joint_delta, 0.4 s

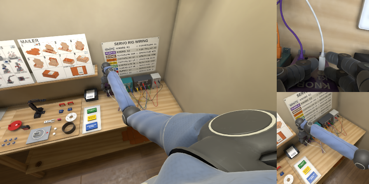R joints 42 0 11 56 -9 -97 -76, 1003 -279 108, 3 10 -99, 23 97 11, 10, tips 0 -19 176, 15 14 178, -15 13 177. Torso joints 926. Base. Head -34 45. Camera 126 -50 944, 59 -39 -71, -55 -83 0

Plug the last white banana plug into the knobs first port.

R478494495536520492529502t500501500i500500500m500501500 B500500500 E501500
